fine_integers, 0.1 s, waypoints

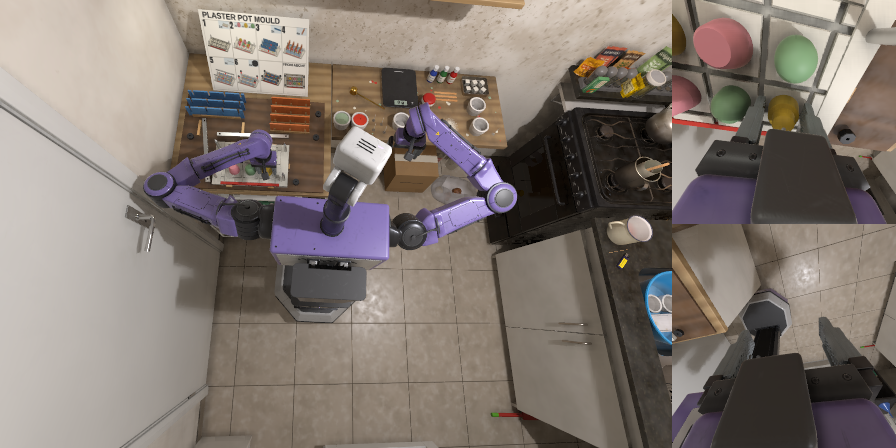R 380 -247 229, 0 0 -100, 0 -100 0, 94. L 357 256 37, 0 0 -100, 4 -100 0, 51. Base. Camera -183 57 1193, 28 -8 -96, 5 -99 10
38019,-24658,22900,31405,-55,43,9400,35701,25595,3705,-31404,-690,-64,5117,0,0,0

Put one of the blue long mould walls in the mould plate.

37984,-24705,22969,31425,-61,75,9400,35701,25595,5705,-31424,-592,-51,5117,3,1,3
